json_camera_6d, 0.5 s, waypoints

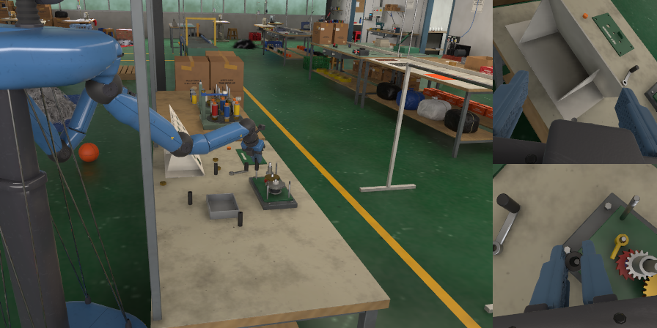R 50 -24 1916, 22 60 77, 90 19 -40, 18. L -509 -277 1900, 54 28 79, 83 -2 -56, 94. Base. Camera 1621, 3 -93 -37
{"right": {"position": [0.050, -0.024, 1.916], "rotation": [0.386, -0.778, 0.496, 0.897, 0.191, -0.399], "gripper": 0.018}, "left": {"position": [-0.509, -0.277, 1.900], "rotation": [0.143, -0.958, 0.247, 0.827, -0.021, -0.561], "gripper": 0.094}, "base": [0.000, 0.000, 0.000]}

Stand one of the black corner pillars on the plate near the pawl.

{"right": {"position": [0.049, 0.019, 1.933], "rotation": [0.386, -0.779, 0.495, 0.897, 0.191, -0.400], "gripper": 0.000}, "left": {"position": [-0.509, -0.277, 1.900], "rotation": [0.143, -0.958, 0.247, 0.827, -0.021, -0.561], "gripper": 0.094}, "base": [0.000, 0.000, 0.000]}
